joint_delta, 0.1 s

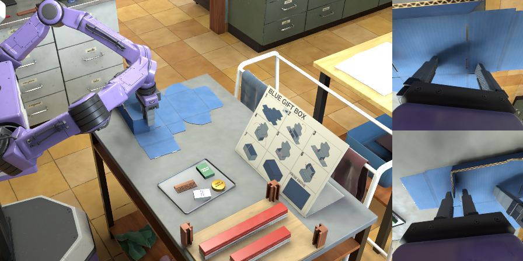R joints 124 21 59 86 -29 -92 74, 528 -82 53, 0 0 -100, -10 100 0, 24. L joints 130 8 39 81 -17 -75 53, 550 76 15, 1 0 -100, 16 99 0, 90. Torso joints 457. Base. Camera 204 -1449 1140, 27 73 -63, 93 -35 -1

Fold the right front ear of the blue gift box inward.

R495496500490503497496500 L476497495499483522485501 T498 B500500500
